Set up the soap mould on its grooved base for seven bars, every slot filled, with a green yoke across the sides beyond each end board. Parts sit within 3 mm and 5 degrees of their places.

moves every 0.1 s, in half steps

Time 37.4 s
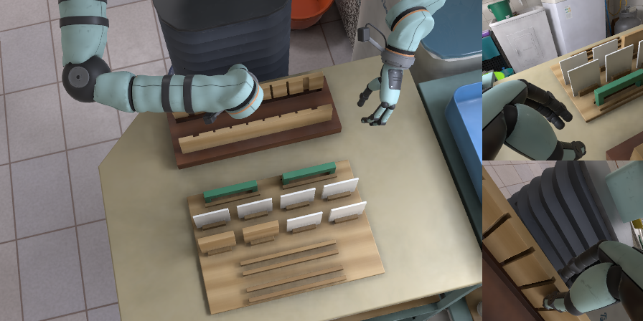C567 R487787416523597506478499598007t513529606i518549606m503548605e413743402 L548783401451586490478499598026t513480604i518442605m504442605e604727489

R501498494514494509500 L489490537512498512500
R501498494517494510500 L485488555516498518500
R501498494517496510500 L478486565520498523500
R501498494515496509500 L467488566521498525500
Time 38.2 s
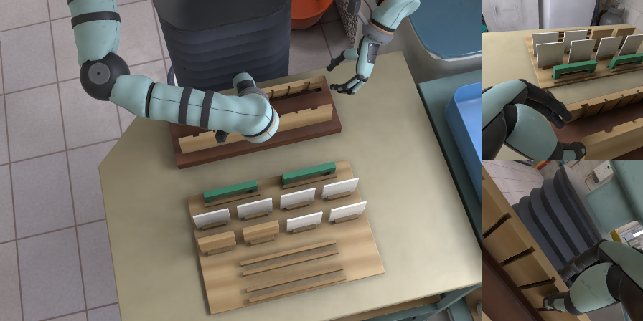C567 R487788414511596526473478594007t513529606i518549606m503548605e423739400 L531781420426567502479473594027t513481604i518441605m504441605e605725495

L426514498498496514500
L439520498
L452522499499500502500
L464518501
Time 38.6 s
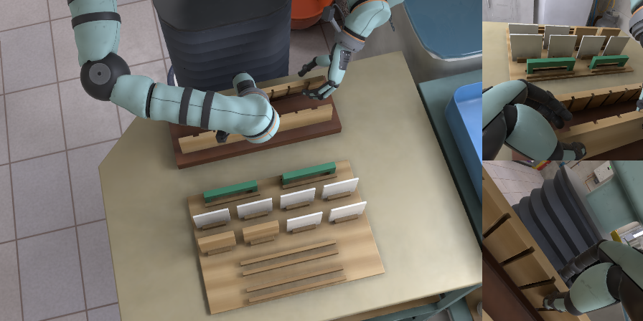C567 R487788414511596525473478594007t513529606i518549606m503548605e423739400 L517786420421562501479472594028t513481604i518441605m504441605e599742493

L475512502
L488506503
hold
hold
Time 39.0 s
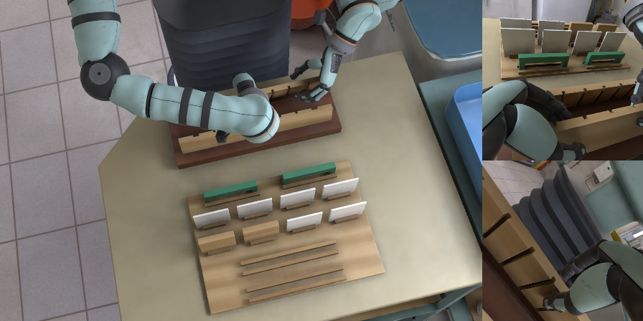C567 R487788414511596525473478594007t513529606i518549606m503548605e423739400 L514788420421561501479472594028t513481604i518441605m504441605e597746493

Lt500499500i500501500
L497496501t500496500i500505500m500504500
hold
Lt500496500i500505500m500504500
Lt500496500i500505500m500504500
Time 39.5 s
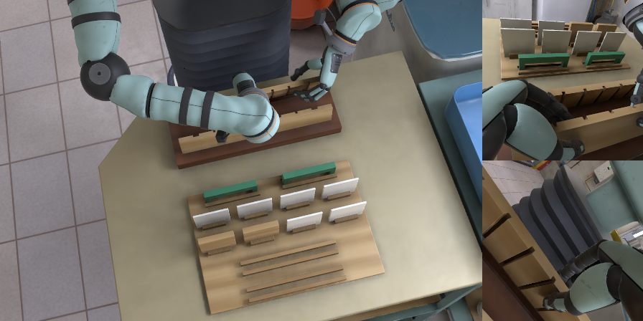C567 R487788414511596525473478594007t513529606i518549606m503548605e423739400 L514788420421562501479472594020t513478604i518445605m504444605e597746492

Li500505500m500504500
Lt500497500i500505500m500504500
Lt500497500i500504500m500504500
Lt500497500i500503500m500504500
